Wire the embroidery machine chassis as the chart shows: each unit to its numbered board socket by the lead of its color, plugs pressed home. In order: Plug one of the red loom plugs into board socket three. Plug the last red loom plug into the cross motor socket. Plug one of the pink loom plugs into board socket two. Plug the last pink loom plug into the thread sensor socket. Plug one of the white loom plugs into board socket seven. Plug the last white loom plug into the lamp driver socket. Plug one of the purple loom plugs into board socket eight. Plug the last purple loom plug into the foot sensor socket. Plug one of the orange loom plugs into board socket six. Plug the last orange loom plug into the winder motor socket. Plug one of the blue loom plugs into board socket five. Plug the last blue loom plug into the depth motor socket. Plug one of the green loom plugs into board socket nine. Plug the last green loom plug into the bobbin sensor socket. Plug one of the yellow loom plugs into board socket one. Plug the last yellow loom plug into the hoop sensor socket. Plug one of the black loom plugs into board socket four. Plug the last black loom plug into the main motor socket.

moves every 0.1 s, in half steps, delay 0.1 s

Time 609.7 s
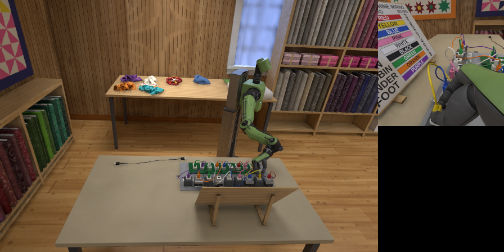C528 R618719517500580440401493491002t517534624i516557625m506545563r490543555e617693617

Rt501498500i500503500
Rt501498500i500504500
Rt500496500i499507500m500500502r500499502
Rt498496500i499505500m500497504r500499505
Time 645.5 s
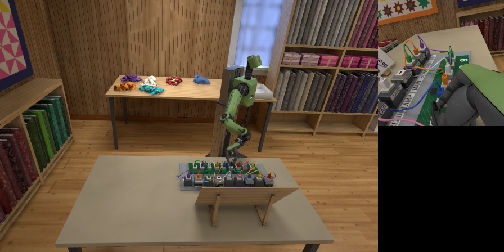C528 R582725552502572430400501499006t514531624i516558626m507545562r490543555e586699656

R497504497
R497504494
R499508493500498500500
R500510494501496501500
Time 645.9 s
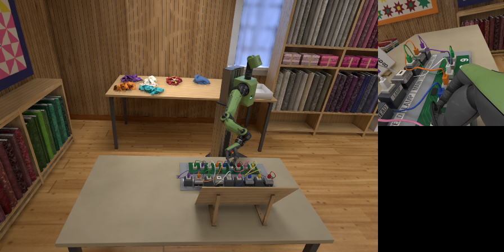C528 R582725551502572430400502498006t515531624i516558626m507545562r490543555e586699656

R500512497501496501500
R500512497
R499512499
hold
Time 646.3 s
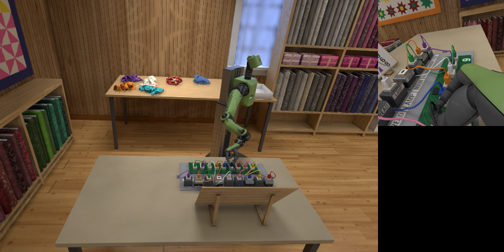C528 R582725551503571430400501496006t515531624i516558626m507545562r490543555e586699656

R499510499
hold
Rt502523492i504478490r500500501
R499514499501498501500t504533486i507468483m500500501
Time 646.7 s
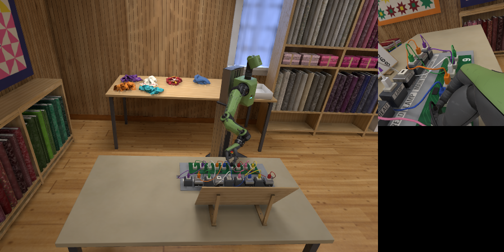C528 R582725551504571430400501496006t515531624i516558626m507545562r490543555e586699656

R497516497501496501500t504535485i506467482
R497518497503496503500i505467482
R499522499503496503500
R499526499503496503500
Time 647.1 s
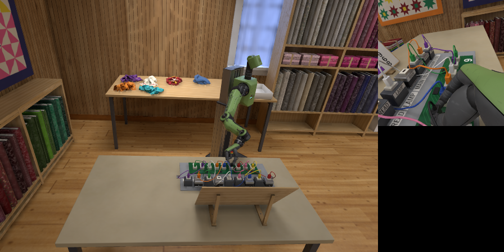C528 R582726550504571430400500494005t516531625i516557626m507545563r490543556e586699656

R497528497501496501500
R499524496501496501500
R499526496503496503500
hold
